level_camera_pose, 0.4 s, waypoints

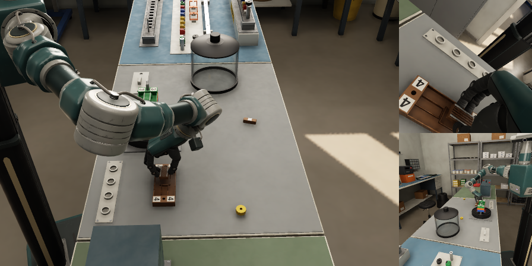R -99 794 784, -1 100 0, -100 -1 -2, 19, tips 15 30 124, 24 64 125, 6 63 125, -11 43 56, -22 42 51. Base. Camera 832, 0 65 76, 100 0 0
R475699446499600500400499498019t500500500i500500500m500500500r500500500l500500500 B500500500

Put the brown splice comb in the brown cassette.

R475703446500600501400500494004t500515496i499493498m500491497
